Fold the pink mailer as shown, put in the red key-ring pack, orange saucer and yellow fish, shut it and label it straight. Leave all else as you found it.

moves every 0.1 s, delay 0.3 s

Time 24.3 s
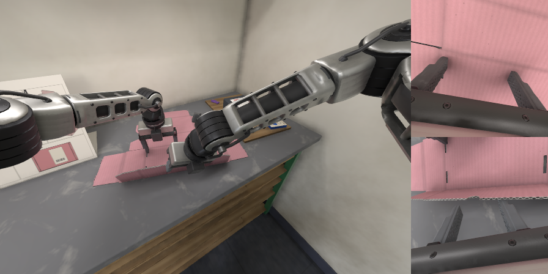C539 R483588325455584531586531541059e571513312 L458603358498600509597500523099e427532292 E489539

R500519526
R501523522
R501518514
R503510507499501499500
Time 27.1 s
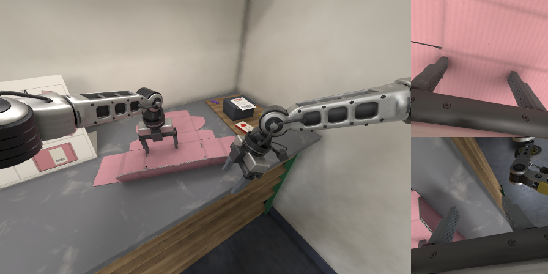C539 R519597317461592492522500402070e602520298 L458603358498600509597500523099e427532292 E489539

R488501536
R478501526
R470501518
R467501507
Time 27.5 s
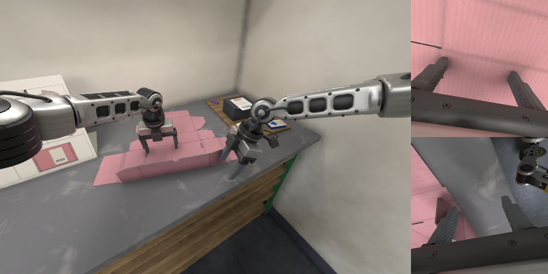C539 R517597331462592491524500403070e598521302 L458603358498600509597500523099e427532292 E489539

R467501501
R468501498
R471501498500500501460e477496508
R482501499500500501460e487496504
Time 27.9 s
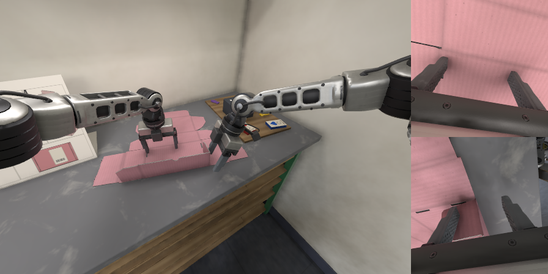C539 R505597336463592491524500403070e587522309 L458603358498600509597500523099e427532292 E489539

R493501501500500500460
R499502502500500500471
hold
hold
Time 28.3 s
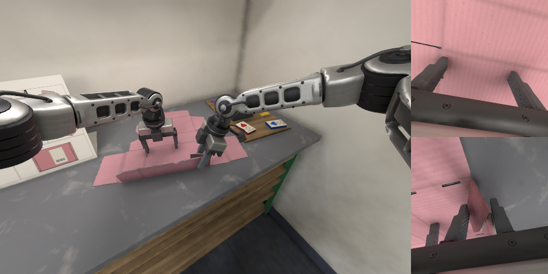C539 R496596335462592491524501403035e578521312 L458603358498600509597500523099e427532292 E489539

R501502498498499499540
R501502498498499499540
R501501500498499500540
R500501502499500500522
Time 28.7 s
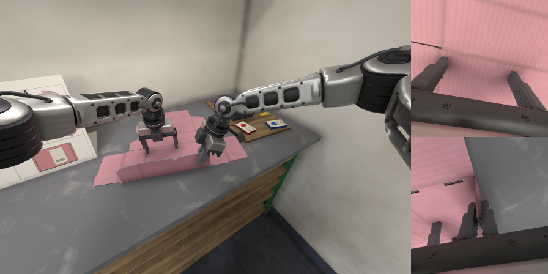C539 R495597336461592493523502403008e578521312 L458603358498600509597500523099e427532292 E489539

R500502502
hold
R504502501
R523502503
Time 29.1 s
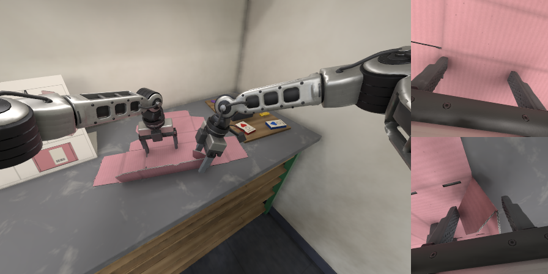C539 R495597335462592491523501403070e578521312 L458603358498600509597500523099e427532292 E489539

R541502509501497499460
R541499526508485493460
R528497543514472487460
R516498550515464486466
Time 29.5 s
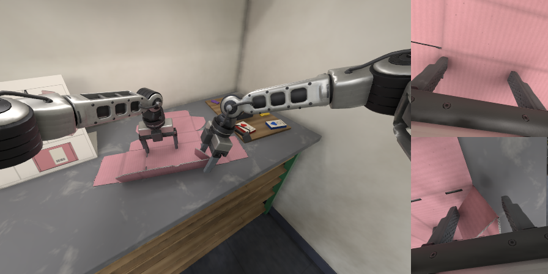C539 R502597336462592492524501403070e581521311 L459603358498600509597500523099e427532292 E489539

R510502548513460489500
R505505546511458491500e467508511
R503508545509458492500e464510510
R501508545508458492500
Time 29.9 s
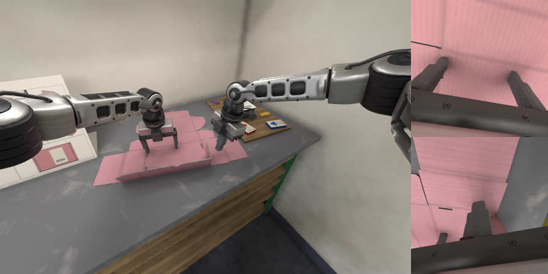C539 R514596353480598497563511423000e581521311 L458603358498600509597500523099e427532292 E489539

R501509544508458492500
R501508540508461493500
R500508537507465494500
R499510530506472495500
